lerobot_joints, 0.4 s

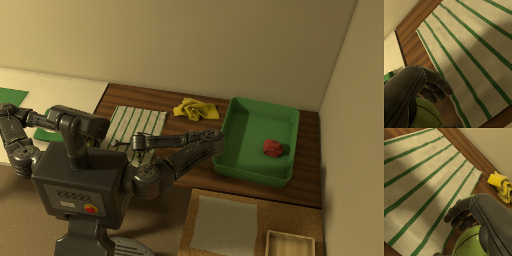R joints 84 41 -101 140 41 -86 95, 355 -94 846, -3 0 -100, 99 15 -3, 50, tips 15 14 124, 21 79 125, 4 80 125, -12 79 122, -27 81 109. L joints 82 47 -95 140 49 -89 90, 344 128 847, -14 4 -99, -99 9 14, 48, tips 15 -15 124, 21 -78 125, 4 -78 125, -13 -79 122, -28 -81 110. Torso joints 350. Base. Camera -746 -498 2248, 68 11 -72, 18 -98 2
{"right_j1.pos": 84.5, "right_j2.pos": 41.4, "right_j3.pos": -100.8, "right_j4.pos": 140.3, "right_j5.pos": 40.7, "right_j6.pos": -85.8, "right_j7.pos": 94.8, "right_grip.pos": 52, "right_thumb_x.pos": 14.7, "right_thumb_y.pos": 14.2, "right_thumb_z.pos": 123.8, "right_index_x.pos": 20.6, "right_index_y.pos": 78.9, "right_index_z.pos": 125.2, "right_middle_x.pos": 4.0, "right_middle_y.pos": 79.5, "right_middle_z.pos": 125.0, "right_ring_x.pos": -12.3, "right_ring_y.pos": 79.4, "right_ring_z.pos": 122.0, "right_little_x.pos": -27.1, "right_little_y.pos": 81.4, "right_little_z.pos": 109.4, "left_j1.pos": 82.0, "left_j2.pos": 46.7, "left_j3.pos": -95.2, "left_j4.pos": 140.4, "left_j5.pos": 48.9, "left_j6.pos": -88.6, "left_j7.pos": 89.6, "left_grip.pos": 50, "left_thumb_x.pos": 14.8, "left_thumb_y.pos": -15.4, "left_thumb_z.pos": 124.2, "left_index_x.pos": 20.9, "left_index_y.pos": -78.2, "left_index_z.pos": 125.2, "left_middle_x.pos": 4.1, "left_middle_y.pos": -78.4, "left_middle_z.pos": 125.3, "left_ring_x.pos": -12.6, "left_ring_y.pos": -78.7, "left_ring_z.pos": 121.9, "left_little_x.pos": -28.0, "left_little_y.pos": -81.1, "left_little_z.pos": 109.5, "t1.pos": 349.6, "forward.pos": 0.0, "left.pos": 0.0, "turn_left.pos": 0.0}

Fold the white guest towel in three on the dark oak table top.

{"right_j1.pos": 85.9, "right_j2.pos": 40.9, "right_j3.pos": -100.8, "right_j4.pos": 127.9, "right_j5.pos": 42.5, "right_j6.pos": -77.5, "right_j7.pos": 87.8, "right_grip.pos": 46, "right_thumb_x.pos": 15.2, "right_thumb_y.pos": 19.2, "right_thumb_z.pos": 123.8, "right_index_x.pos": 20.6, "right_index_y.pos": 76.9, "right_index_z.pos": 125.2, "right_middle_x.pos": 4.0, "right_middle_y.pos": 78.5, "right_middle_z.pos": 125.5, "right_ring_x.pos": -12.4, "right_ring_y.pos": 77.4, "right_ring_z.pos": 122.0, "right_little_x.pos": -27.1, "right_little_y.pos": 79.4, "right_little_z.pos": 109.4, "left_j1.pos": 82.7, "left_j2.pos": 45.2, "left_j3.pos": -95.5, "left_j4.pos": 127.9, "left_j5.pos": 48.1, "left_j6.pos": -80.5, "left_j7.pos": 81.9, "left_grip.pos": 47, "left_thumb_x.pos": 14.8, "left_thumb_y.pos": -16.7, "left_thumb_z.pos": 124.2, "left_index_x.pos": 20.9, "left_index_y.pos": -77.0, "left_index_z.pos": 125.2, "left_middle_x.pos": 4.1, "left_middle_y.pos": -76.9, "left_middle_z.pos": 125.3, "left_ring_x.pos": -12.6, "left_ring_y.pos": -77.7, "left_ring_z.pos": 121.9, "left_little_x.pos": -27.0, "left_little_y.pos": -80.1, "left_little_z.pos": 109.5, "t1.pos": 349.4, "forward.pos": 0.1, "left.pos": 0.0, "turn_left.pos": 0.0}
